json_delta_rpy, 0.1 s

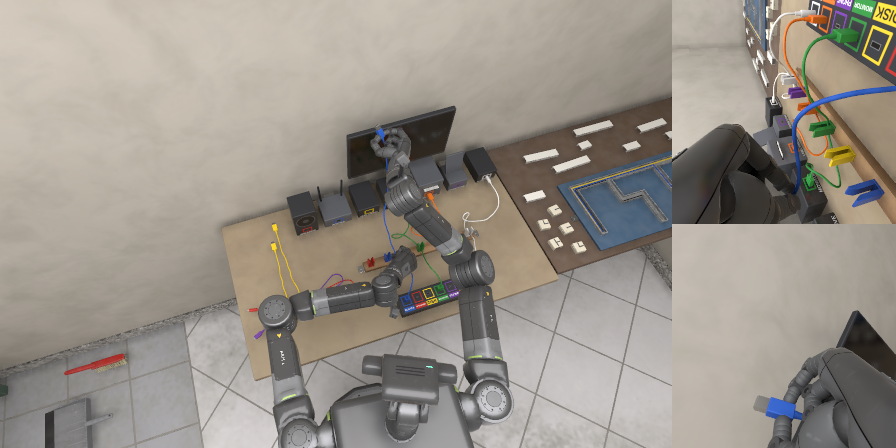R 715 -114 531, 85 51 -14, 50 -86 -7, 2, tips 18 37 106, 18 63 107, 6 45 62, -10 43 56, -22 41 51. L 520 -147 150, 76 10 -64, -12 99 0, 0, tips 15 -39 125, 16 -54 126, 6 -44 66, -10 -40 59, -21 -40 53. Base. Camera -35 114 1461, 48 -6 -88, -19 -98 -4

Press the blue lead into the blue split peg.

{"right": {"position": {"x": 2.5, "y": 0.4, "z": -15.6}, "rotation": {"roll": -0.5, "pitch": 0.7, "yaw": -0.3}, "grip": 0.00}, "left": {"position": {"x": 5.8, "y": 0.7, "z": -16.0}, "rotation": {"roll": -0.3, "pitch": 5.8, "yaw": -0.1}, "middle": {"middle_x": -0.8, "middle_y": -0.1, "middle_z": -1.9}}}
